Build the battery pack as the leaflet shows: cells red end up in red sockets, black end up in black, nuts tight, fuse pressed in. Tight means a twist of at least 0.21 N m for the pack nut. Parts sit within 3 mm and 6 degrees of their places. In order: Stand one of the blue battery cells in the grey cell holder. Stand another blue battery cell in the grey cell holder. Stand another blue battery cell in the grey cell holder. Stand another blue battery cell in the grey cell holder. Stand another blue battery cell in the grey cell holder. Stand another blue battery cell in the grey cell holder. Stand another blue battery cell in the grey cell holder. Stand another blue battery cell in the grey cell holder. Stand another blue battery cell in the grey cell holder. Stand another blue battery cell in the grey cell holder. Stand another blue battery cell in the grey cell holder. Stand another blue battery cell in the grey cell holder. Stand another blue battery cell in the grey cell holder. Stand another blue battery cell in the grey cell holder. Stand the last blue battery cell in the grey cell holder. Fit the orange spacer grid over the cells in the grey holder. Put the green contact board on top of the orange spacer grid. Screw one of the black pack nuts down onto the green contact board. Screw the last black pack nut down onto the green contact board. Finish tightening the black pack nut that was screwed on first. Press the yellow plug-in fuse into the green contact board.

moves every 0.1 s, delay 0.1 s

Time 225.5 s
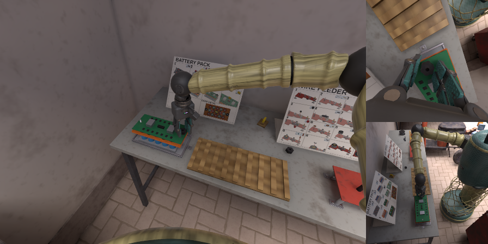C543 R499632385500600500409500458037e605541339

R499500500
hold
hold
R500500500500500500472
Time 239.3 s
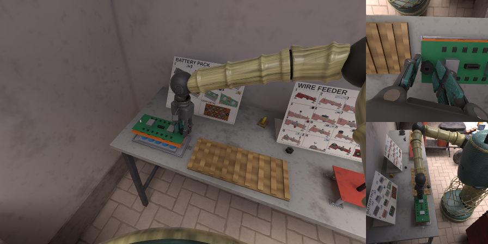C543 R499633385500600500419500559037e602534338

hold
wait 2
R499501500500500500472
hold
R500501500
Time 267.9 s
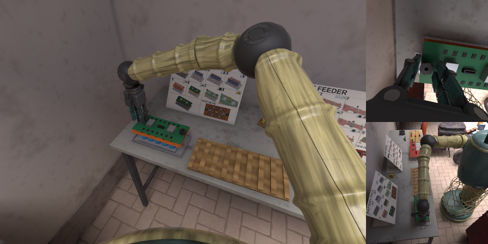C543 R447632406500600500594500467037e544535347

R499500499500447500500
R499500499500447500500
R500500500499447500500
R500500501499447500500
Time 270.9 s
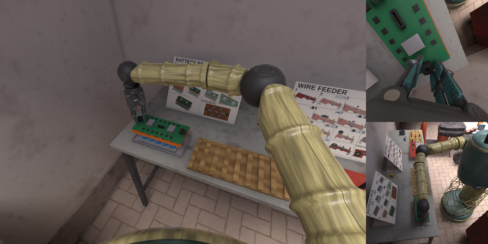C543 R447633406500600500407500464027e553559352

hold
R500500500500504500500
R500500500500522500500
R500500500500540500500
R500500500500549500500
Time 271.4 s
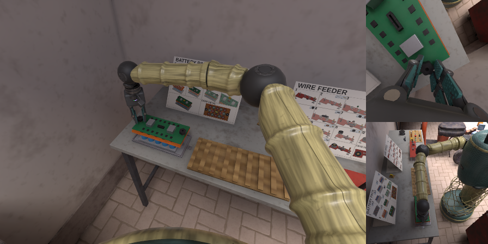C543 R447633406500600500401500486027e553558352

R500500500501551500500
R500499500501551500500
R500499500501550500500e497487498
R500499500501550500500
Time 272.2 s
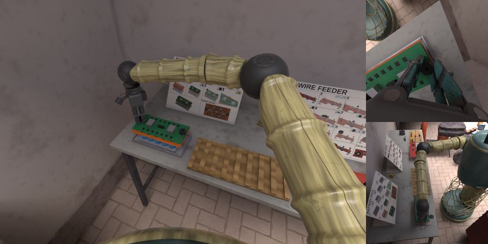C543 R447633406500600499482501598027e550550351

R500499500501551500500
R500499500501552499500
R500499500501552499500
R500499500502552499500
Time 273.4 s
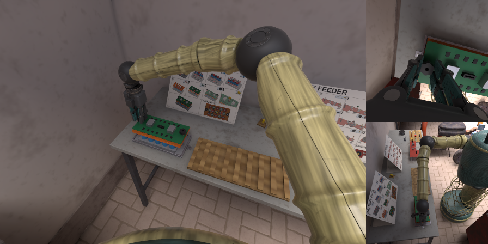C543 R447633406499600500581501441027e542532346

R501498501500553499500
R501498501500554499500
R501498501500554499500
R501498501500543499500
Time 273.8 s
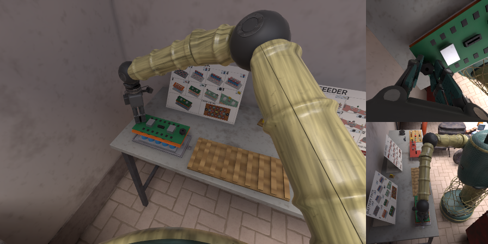C543 R446633406499600500513500401027e536525343

R501498501500522499500
R501498501500506499510
hold
hold
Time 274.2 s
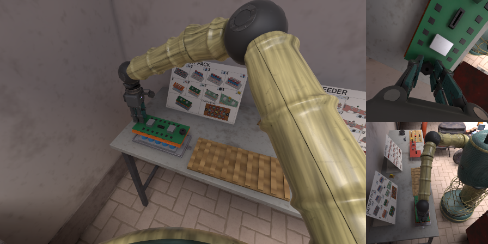C543 R447633406499600500483500401032e534523342

hold
R500500499500489499500
R499500499500468499500
R499500500500453500500
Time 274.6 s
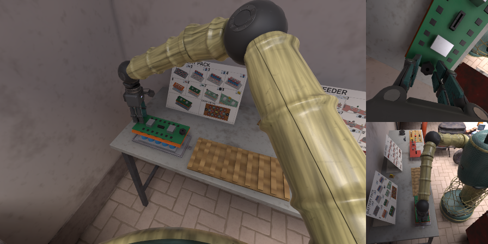C543 R447632406500600500490500401037e534523342

R500501500499448500500
R501501500499447500500
R500500500500447500500
R500500499500447500500e510513505
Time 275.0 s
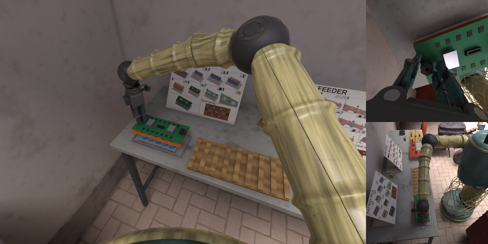C543 R447632406500600500568500427037e542532346

R500500499500447500500
R499500500500447500500
R500500500499447500500
R500500500499447500500
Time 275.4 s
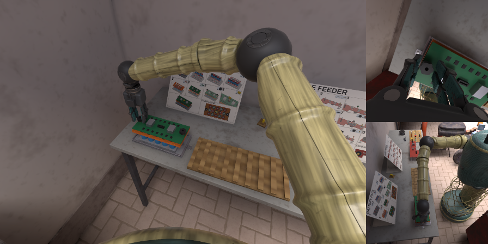C543 R447632406500600500600500499037e546539348

R500500500500447500500
R500500500500447500500
R500500499500447500500
R499501499500448500500
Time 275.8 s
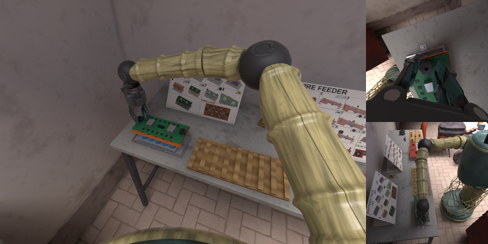C543 R447632406500600500577500564037e548544350

R499501500500449500500
R500500500500449499500
R500500500499449499500
R500499500499449500500
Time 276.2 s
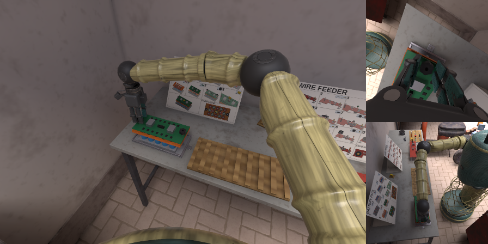C543 R447632406500600500510500600037e551549351

R500500500500450500500
R500500499500450500500
R500500499500449500500
R499500500500449500500
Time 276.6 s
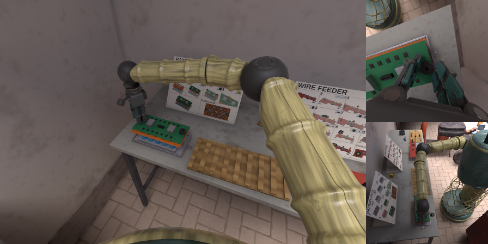C543 R447632406500600500431500572037e552554352

R500500500499450499500
R500500500499450499500
R499500500500449500500
R500500499500451500500
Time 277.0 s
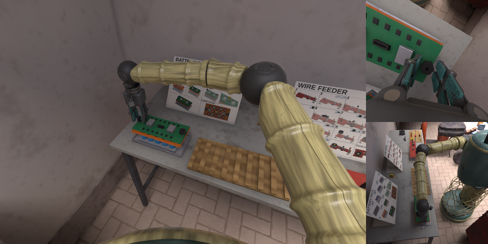C543 R447632406500600500401500513037e553557352

R500500499500467500500
R499500500500487500500
hold
R500500500500500500500
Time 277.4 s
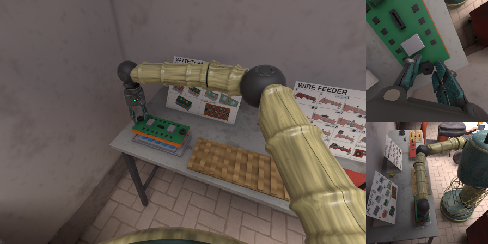C543 R447632406500600500406500465037e553559352

hold
hold
hold
R500500500500500500473
hold
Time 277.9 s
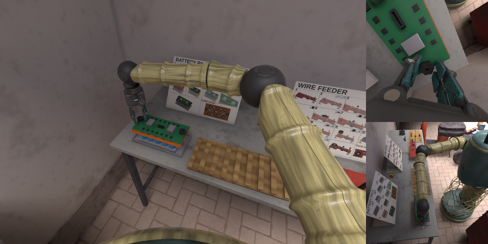C543 R447632406500600500406500465037e553559352

hold
hold
R500500499500501500500
R500500499500517500500
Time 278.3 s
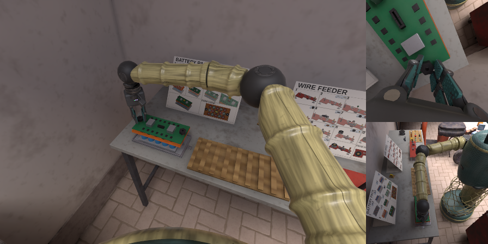C543 R447632406500600500406500465027e553559352

R500500499500538500500
R500500499500549500500
R500500499501550500500
R500500499501550500500e497489499
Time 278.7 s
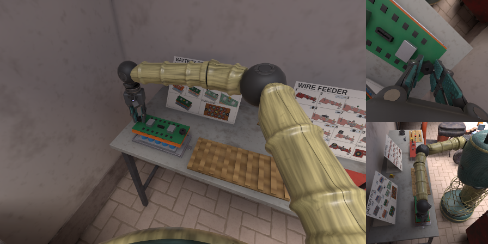C543 R447632406500600500401500511027e553557352

R500500500500551500500
R500500500500551500500
R500500500501550500500
R500500500501550500500
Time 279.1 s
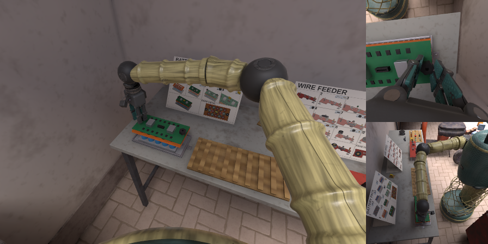C543 R447633406500600500444500583027e551553352

R500500500501551500500
R500500500501551500500
R500500500501551500500
R500500500501550500500
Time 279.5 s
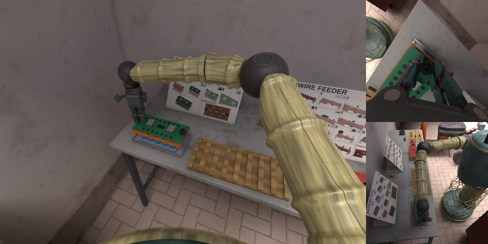C543 R447633406500600499507501600027e550550351

R500500500501550500500e494484497
R500499501501551499500
R500499501501552499500
R500499501502553499500
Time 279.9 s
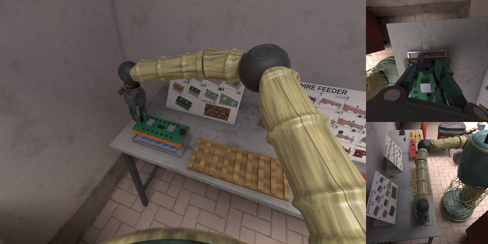C543 R447633406500600499581501559027e548543350

R500499501502553499500
R500499501501553499500
R501499501501553499500
R501499501501553499500
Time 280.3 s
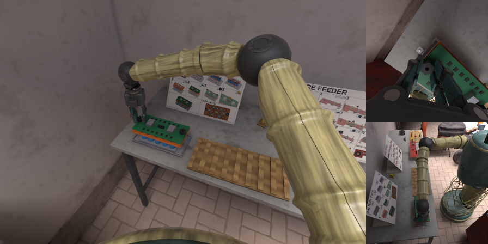C543 R447633406499600499599501483027e545537348

R501499501501553499500
R501499501501553499500
R501499501501554499500e484479491
R501499501501554499500
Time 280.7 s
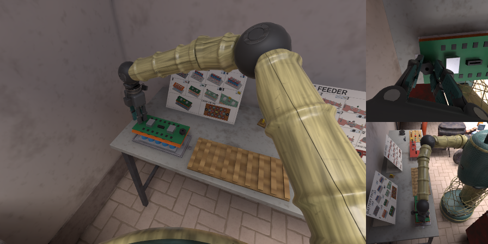C543 R446633406499600500556500417027e540530345

R501499501500553499500
R502499501500548499500
R502499501500529499500
R502498501500509499510
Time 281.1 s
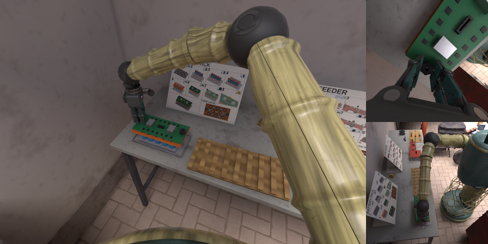C543 R446633406499600500492500400027e536525343

R502498501500501499500
hold
R499500499
R499500499500494500500
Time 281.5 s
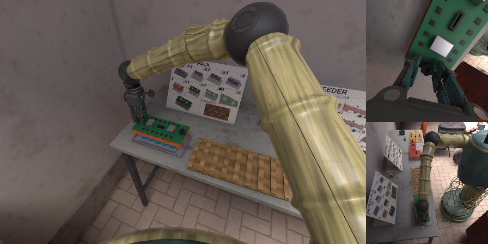C543 R447632406500600500483500401037e535524342

R499500500500475500500
R499500500500456500500
R500501499500448499500
R500500500500447500500
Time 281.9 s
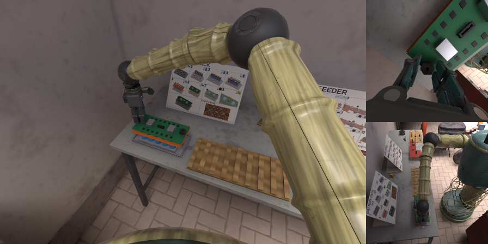C543 R446632406500600500529500404037e539529345

R499500500499447500500
R501500500499447500500
R501501500500447500500e509513505
R500500500500447500500
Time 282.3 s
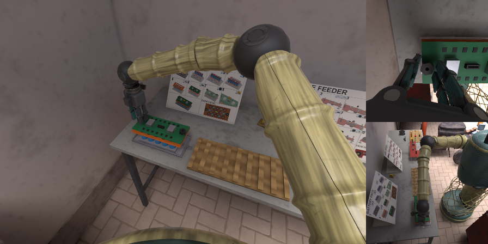C543 R447633406500600500589500454037e544536347

R499499499500447500500
R500501499500447500500
R500501500500447500500
R500500500499448500500
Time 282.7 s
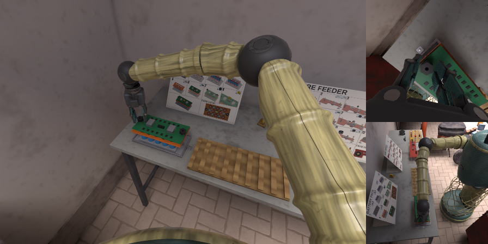C543 R447633406500600500595500532037e548542349

R500500500500448500500
R499500499500449500500
R500500499500450499500
R500500500500450499500
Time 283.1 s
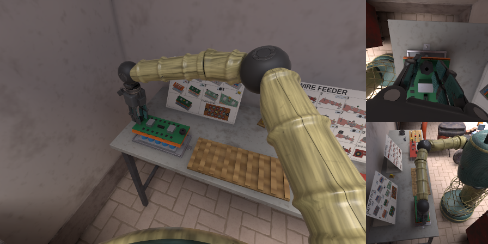C543 R447632406500600500544500590037e550548351

R500500500499449500500
R500500501499449500500
R500500500500450500500
R499500499500450500500
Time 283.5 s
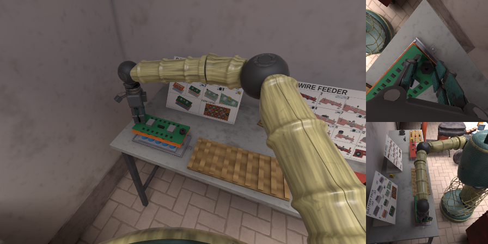C543 R447633406500600500470500595037e552553351

R499500499500450500500
R500500500500449500500
R500500500499449499500
R500500500499450499500
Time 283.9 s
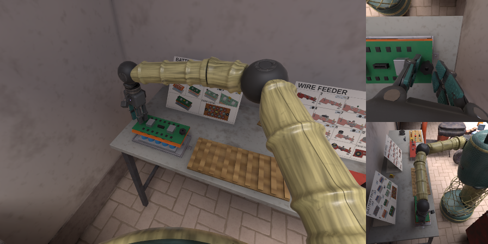C543 R447633406500600500412500547037e553556352

R499500500500450500500
R500500499500449500500
R500500499500459500500
R500500500500479500500
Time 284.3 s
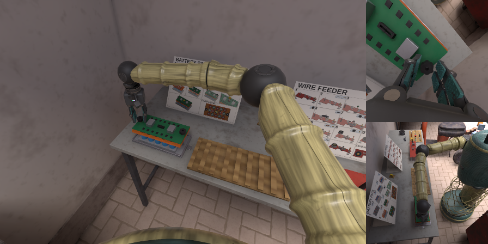C543 R447633406500600500403500475037e553559352

hold
hold
hold
R499500500500500500473
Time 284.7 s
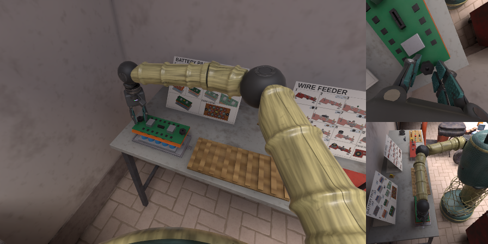C543 R447633406500600500406500465037e553559352

hold
hold
hold
R500500500500504500500
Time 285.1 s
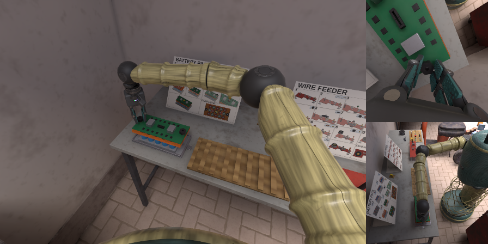C543 R447633406500600500407500465027e553559352

R500500500500521500500
R500500500500540500500
R500500500500549500500
R500500499501550500500
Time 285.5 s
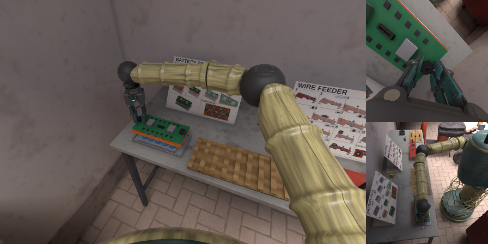C543 R447633406500600500400500505027e553558352

R500500499501550500500
R500500500500550500500
R500500500500550500500
R500500500501550500500e497487498
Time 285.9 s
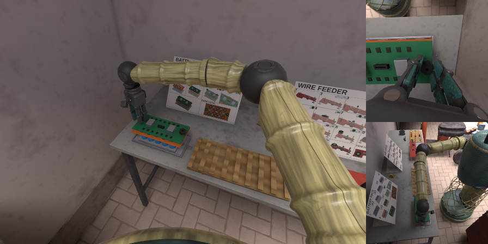C543 R447633406500600500431500572027e552555352

R499500500501550500500
R499500500501551500500
R500500500501551500500
R500500500501550500500
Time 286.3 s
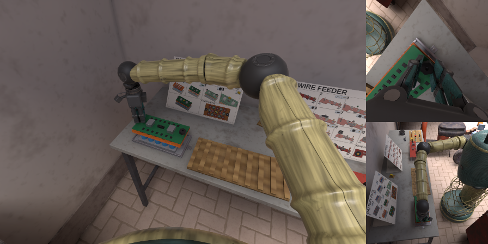C543 R447633406500600499510501600027e550550351

R499500500501550500500
R500500501501550500500
R500500501502550500500
R500500501502550499500
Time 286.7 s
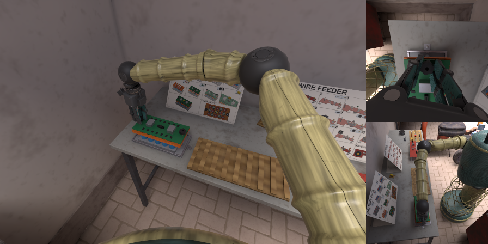C543 R447633406499600499575501566027e549545350

R500500501501550499500
R500500501501551499500
R500499501501551499500e490482495
R500499501501550499500
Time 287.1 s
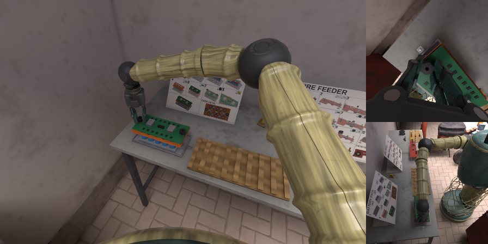C543 R447633406499600499600501495027e546540349

R501499501501550499500
R501499501501550499500
R501499501501551499500
R501499501501551499500
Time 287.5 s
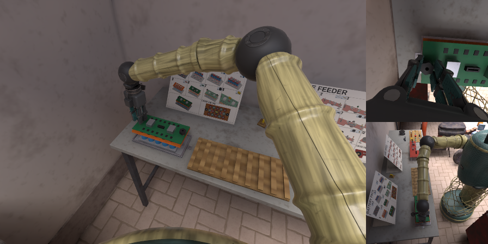C543 R447633406499600500570500428027e543533347

R501499501500551499500
R501499501500548499500
R501499501501530499500
R501499501501511499500
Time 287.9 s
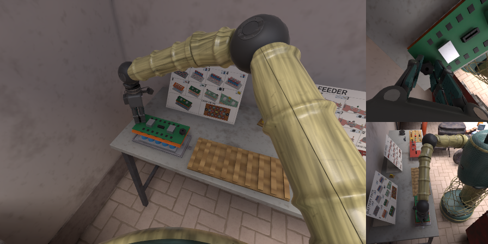C543 R447633406500600499517500401027e539529345

hold
hold
R501499501500501500510
Re498496498
hold
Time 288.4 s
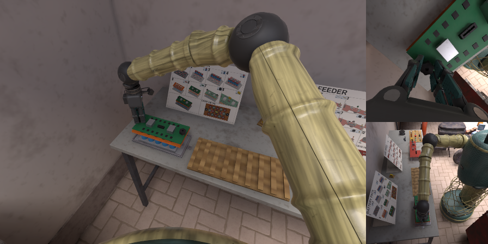C543 R447633406500600500513500401032e538528344

hold
R502493498500499500500
R507482496500495500500
R517475493500489500500
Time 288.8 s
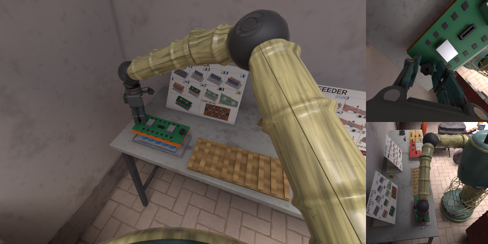C543 R447632406500600500513500401037e538526343

R528476489500482500500
R538485485500476500500
R544495483499472500500
R546501482499470499500
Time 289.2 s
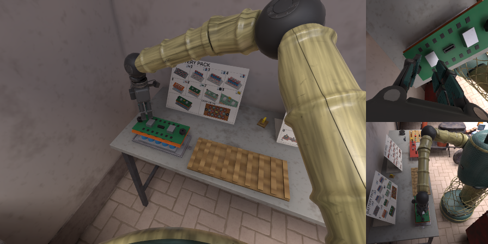C543 R458623401500600501538501407037e552519342

R546502481499470499500
R547504481499470500500
R548508481499469500500
R546509482499471500500
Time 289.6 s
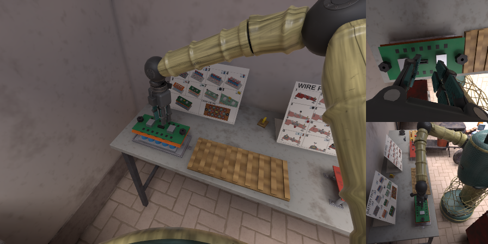C543 R481624392500600501578501438037e580518338

R540505484499474499500
R531501487499479499500
R520500491499486499500
R511500495499492500500
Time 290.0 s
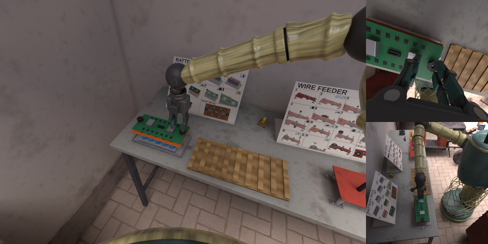C543 R497626386500600500595500469037e595519335

hold
hold
R500500500
hold
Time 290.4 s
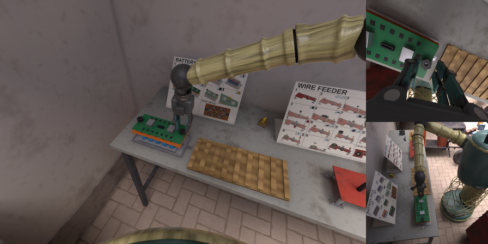C543 R499626385500600500597500474037e596520334

R500500500
hold
hold
hold
R499505499500498499500
